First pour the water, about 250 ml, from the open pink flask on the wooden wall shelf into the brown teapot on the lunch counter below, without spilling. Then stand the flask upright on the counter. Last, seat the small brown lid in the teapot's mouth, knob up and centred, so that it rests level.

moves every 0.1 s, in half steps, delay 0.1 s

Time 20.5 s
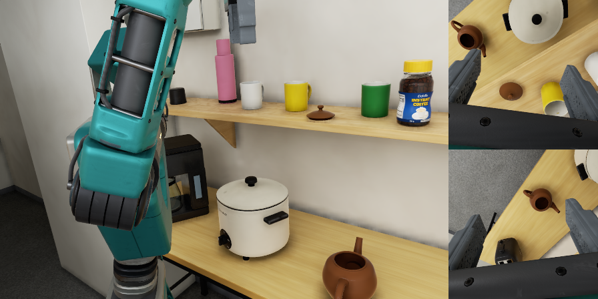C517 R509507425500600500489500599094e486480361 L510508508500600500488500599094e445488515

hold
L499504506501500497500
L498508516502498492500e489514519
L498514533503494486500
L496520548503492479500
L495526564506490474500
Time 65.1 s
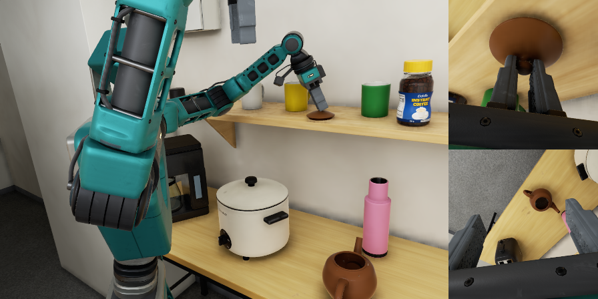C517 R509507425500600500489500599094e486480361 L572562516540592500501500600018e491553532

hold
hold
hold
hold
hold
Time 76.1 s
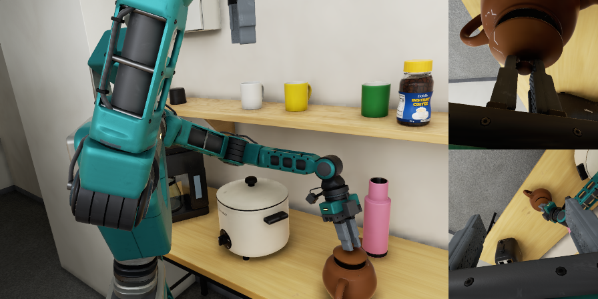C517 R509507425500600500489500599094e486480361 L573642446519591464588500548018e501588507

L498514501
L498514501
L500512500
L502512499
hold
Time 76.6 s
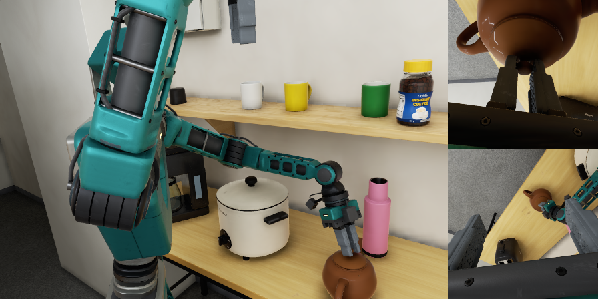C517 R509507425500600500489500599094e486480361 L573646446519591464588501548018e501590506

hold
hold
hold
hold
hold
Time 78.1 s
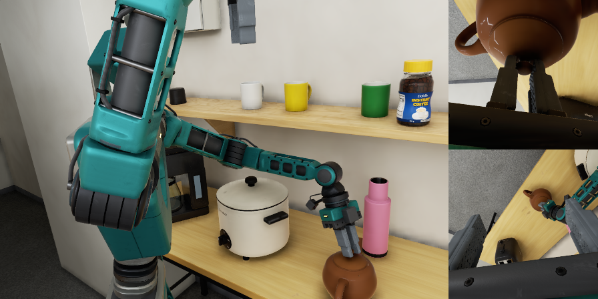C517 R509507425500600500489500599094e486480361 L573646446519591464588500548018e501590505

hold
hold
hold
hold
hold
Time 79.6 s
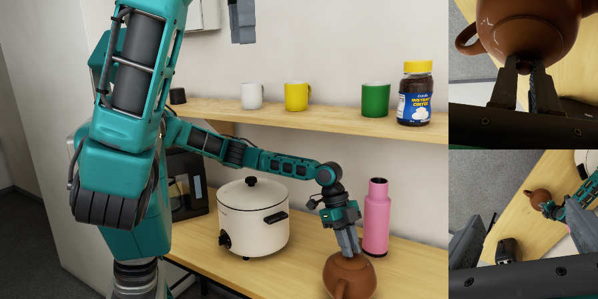C517 R509507425500600500489500599094e486480361 L573646446519591464588500548018e501590505

hold
hold
hold
hold
hold
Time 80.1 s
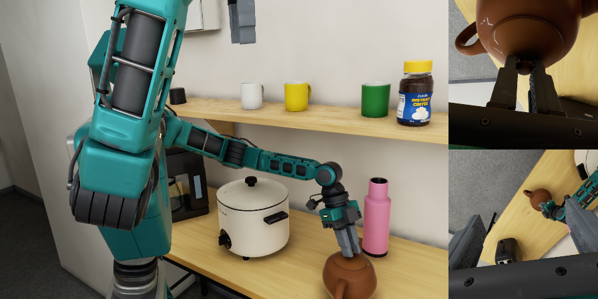C517 R509507425500600500489500599094e486480361 L573646446519591464588500548018e501590505

hold
hold
hold
hold
hold
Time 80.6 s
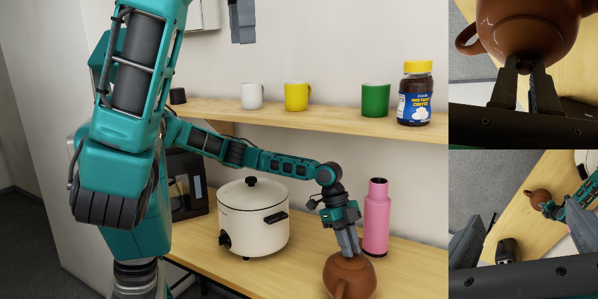C517 R509507425500600500489500599094e486480361 L573646446519591464588500548018e501590505

hold
hold
hold
hold
hold
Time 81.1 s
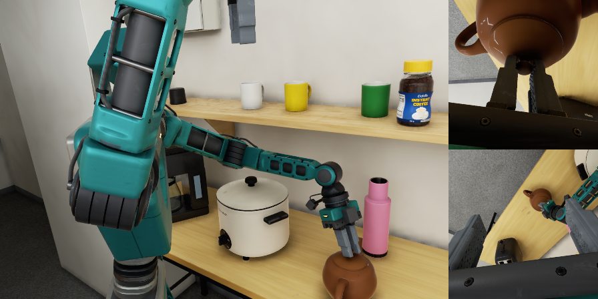C517 R509507425500600500489500599094e486480361 L573646446519591464588500548018e501590506

hold
hold
L500502500498500501514
hold
hold
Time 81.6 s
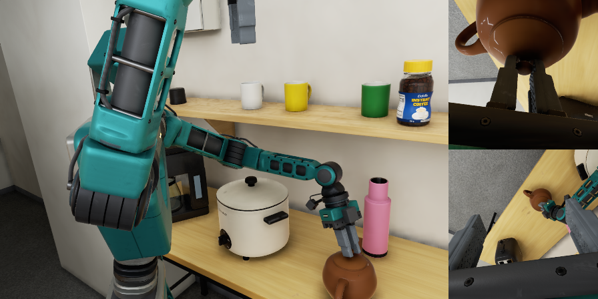C517 R509507425500600500489500599094e486480361 L573646446519591464588500548018e501590506

hold
hold
hold
L500498500500500500508
L498488501
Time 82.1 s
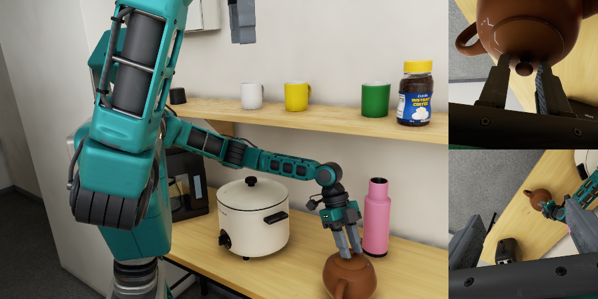C517 R509507425500600500489500599094e486480361 L573647446519591464588501548037e501590505

L498474504
L493454507
L488436511
L481428508
L475432505e495472532
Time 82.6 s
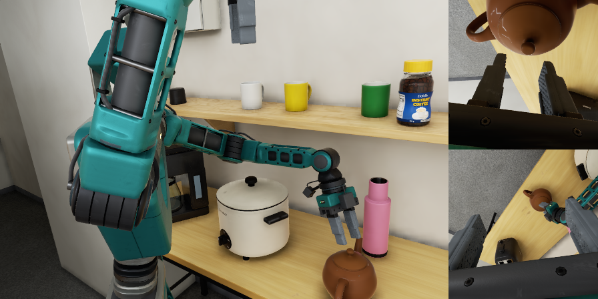C517 R509507425500600500489500599094e486480361 L571635448519591464588501548040e500587509

L478446503500500500500
L484464501
L493480500
hold
L500500500
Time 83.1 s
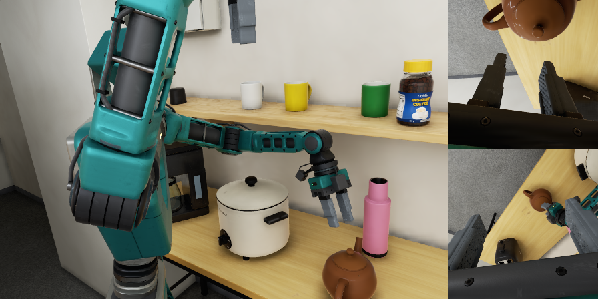C517 R509507425500600500489500599094e486480361 L567624449519591464588500548040e499582515

hold
hold
hold
hold
L499502498
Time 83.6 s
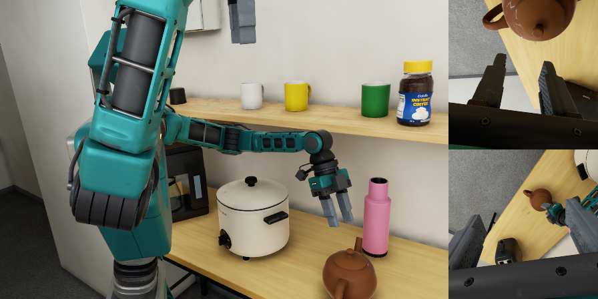C517 R509507425500600500489500599094e486480361 L567624449519591464588501548040e499582515

hold
hold
hold
hold
hold
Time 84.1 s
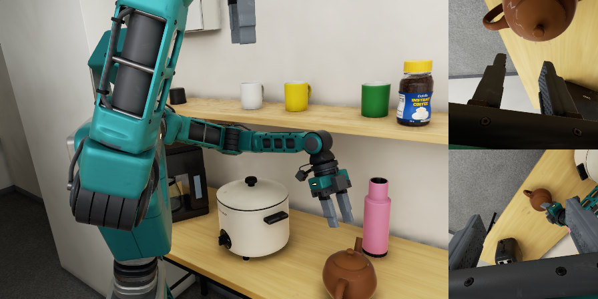C517 R509507425500600500489500599094e486480361 L566624448519591464588501548040e499582515

hold
hold
hold
hold
hold
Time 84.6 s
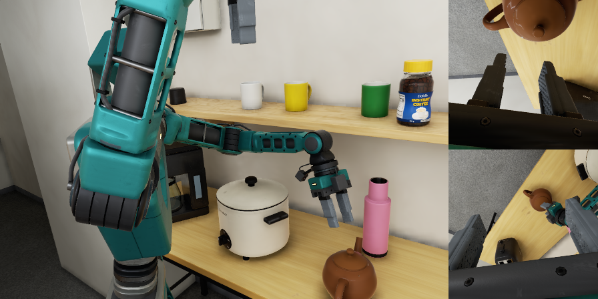C517 R509507425500600500489500599094e486480361 L566624448519591464588501548040e499582515

hold
hold
hold
hold
hold
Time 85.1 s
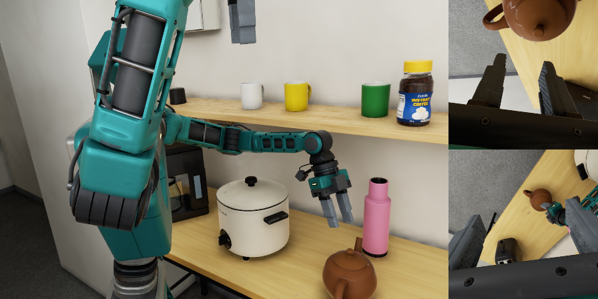C517 R509507425500600500489500599094e486480361 L566624448519591464588501548040e499582515

hold
hold
hold
hold
hold
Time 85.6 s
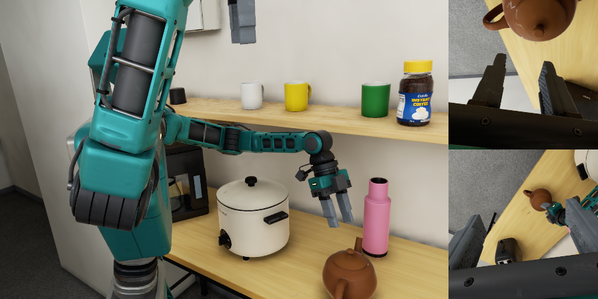C517 R509507425500600500489500599094e486480361 L566624449519591464588501548040e499582515

hold
hold
hold
hold
hold
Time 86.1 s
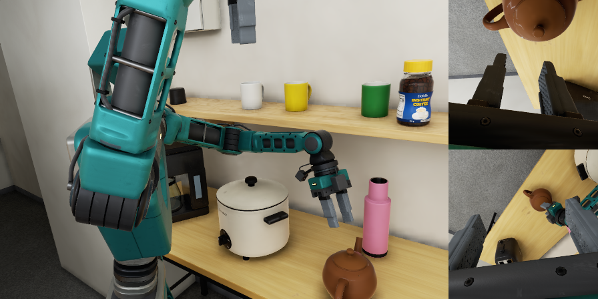C517 R509507425500600500489500599094e486480361 L566624449519591464588501548040e499582515

hold
hold
hold
hold
hold
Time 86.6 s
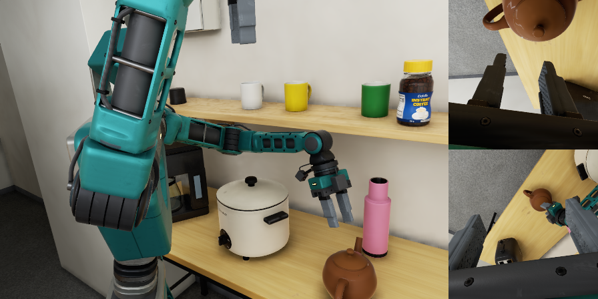C517 R509507425500600500489500599094e486480361 L566624449519591464588501548040e499582515

hold
hold
hold
hold
hold
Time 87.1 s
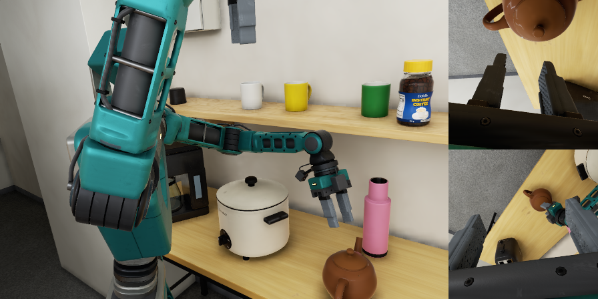C517 R509507425500600500489500599094e486480361 L566624449519591464588501548040e499582515

hold
hold
hold
hold
hold
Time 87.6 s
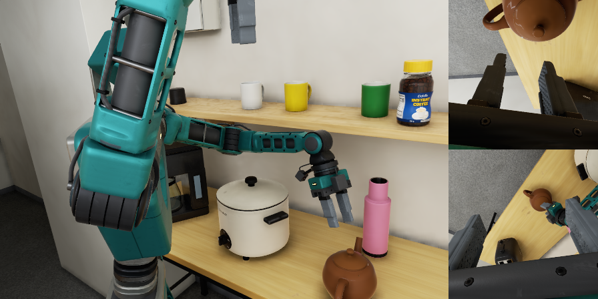C517 R509507425500600500489500599094e486480361 L566624449519591464588501548040e499582515

hold
hold
hold
hold
hold
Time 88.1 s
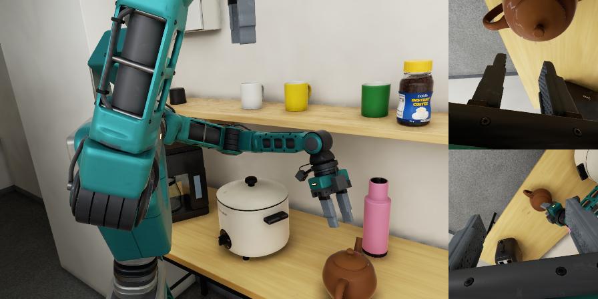C517 R509507425500600500489500599094e486480361 L566624449519591464588501548040e499582515

hold
hold
hold
hold
hold
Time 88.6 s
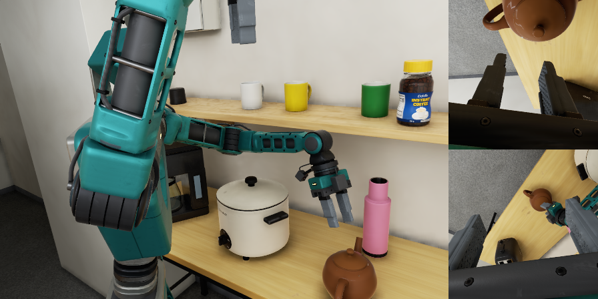C517 R509507425500600500489500599094e486480361 L566624449519591464588501548040e499582515

hold
hold
hold
hold
hold
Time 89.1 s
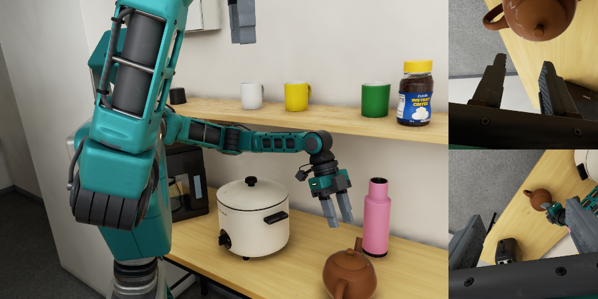C517 R509507425500600500489500599094e486480361 L566624449519591464588501548040e499582515

hold
hold
hold
hold
hold
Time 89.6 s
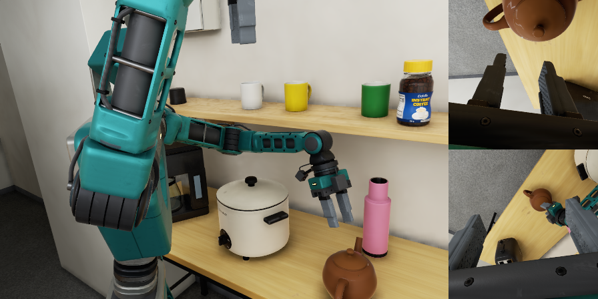C517 R509507425500600500489500599094e486480361 L566624449519591464588501548040e499582515

done
